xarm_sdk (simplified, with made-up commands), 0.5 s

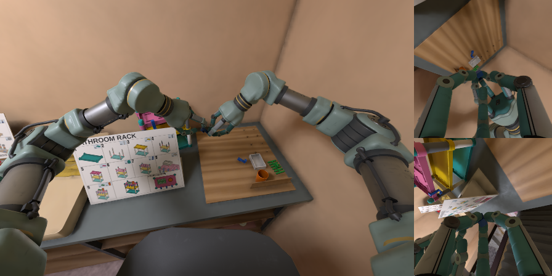R 545 -4 293, -1 60 -80, -87 -41 -29, 6, tips 0 -11 146, 9 5 146, -10 6 147. L 539 52 334, 42 -54 -73, 91 25 34, 30, tips 0 23 147, 20 -11 147, -20 -11 146. Base. Head 2 43. Camera 110 3 671, 73 2 -69, 3 -100 0
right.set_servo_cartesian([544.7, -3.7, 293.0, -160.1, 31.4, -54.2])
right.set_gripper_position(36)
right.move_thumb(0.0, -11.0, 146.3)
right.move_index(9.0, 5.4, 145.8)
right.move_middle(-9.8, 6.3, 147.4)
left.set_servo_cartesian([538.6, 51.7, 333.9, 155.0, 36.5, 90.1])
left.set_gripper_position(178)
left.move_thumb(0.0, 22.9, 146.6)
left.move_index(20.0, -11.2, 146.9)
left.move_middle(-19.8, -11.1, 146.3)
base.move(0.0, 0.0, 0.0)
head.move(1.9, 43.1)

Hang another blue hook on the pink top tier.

right.set_servo_cartesian([544.7, -3.7, 293.1, -160.1, 31.4, -54.2])
right.set_gripper_position(0)
right.move_thumb(0.0, -4.8, 143.4)
right.move_index(2.2, 3.3, 142.7)
right.move_middle(-0.6, -2.5, 141.3)
left.set_servo_cartesian([540.4, 50.1, 325.5, 153.4, 40.6, 86.5])
left.set_gripper_position(182)
left.move_thumb(0.0, 23.4, 146.6)
left.move_index(20.6, -11.8, 146.9)
left.move_middle(-20.4, -11.5, 146.3)
